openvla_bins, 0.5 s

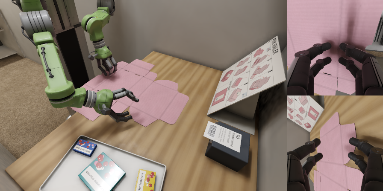R -53 46 603, 83 20 52, -36 91 21, 60, tips 19 -38 147, 18 38 147, -18 38 147, -18 -38 146. L -193 -132 844, 21 81 55, -82 -16 55, 16, tips 18 16 146, 18 -16 146, -18 -16 146, -18 16 146. Base. Camera 1318, 3 -73 -68

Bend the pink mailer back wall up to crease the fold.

129 131 133 149 139 132 122 128 128 128 128 128 128 128 128 128 128 128 128 128 128 128 128 128 128 34 128 128 128 128 128 128 128 128 128 128 128 128 128 128 128
